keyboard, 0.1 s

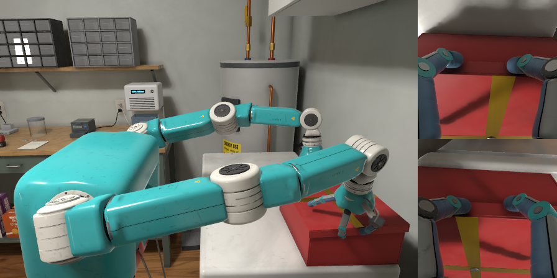R 342 414 604, 8 97 25, -74 -11 66, 117, tips 0 -33 120, 33 0 125, 0 98 106, -100 0 105. L 346 416 853, 8 99 -14, 66 5 75, 121, tips 0 36 119, 43 0 122, 0 -98 106, -98 0 106. Base. Camera 529, 0 29 96, 100 2 0

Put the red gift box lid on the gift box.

R> f1 x1 L> f1 x1
